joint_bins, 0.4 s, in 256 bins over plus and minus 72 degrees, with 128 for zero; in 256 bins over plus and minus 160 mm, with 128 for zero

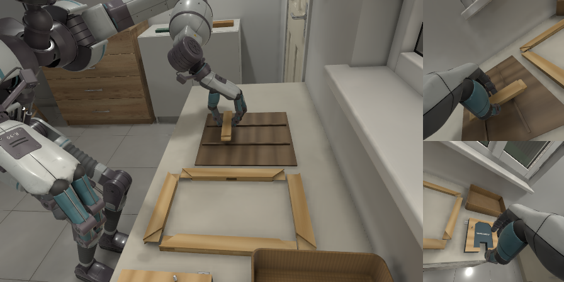R joints 89 94 -39 130 -108 76 -127, 586 -464 225, 0 0 -100, 97 -25 0, 54, tips 21 21 153, 30 95 155, 6 96 155. L joints 146 43 -119 127 54 -74 103, 681 112 76, 0 0 -100, -98 -18 -1, 25, tips 22 -34 153, 30 -79 154, 5 -79 154. Torso joints 291. Camera 901 -681 548, -28 78 -55, 96 28 -9

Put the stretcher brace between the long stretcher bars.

128 128 128 128 128 128 128 116 128 128 128 128 128 128 128 128 128 125 105 135 113 136 124 134 21 128 128 128 128 128 128 128 128 128 128
